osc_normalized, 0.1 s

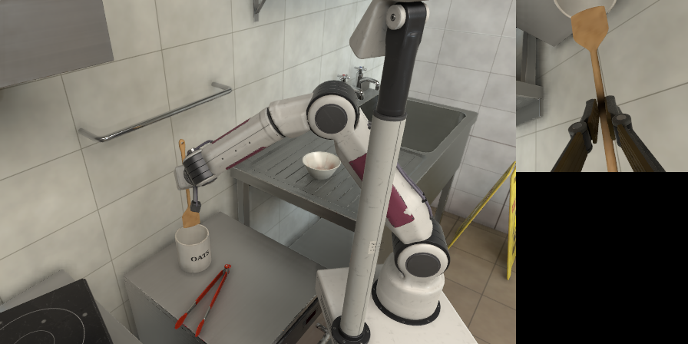R 402 550 317, 76 21 -62, -26 96 0, 11. Camera -619 451 958, 85 -10 -52, -12 -99 -1

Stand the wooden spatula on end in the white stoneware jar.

[-0.002, 0.001, 0.000, -0.002, -0.003, 0.002, 1.00]
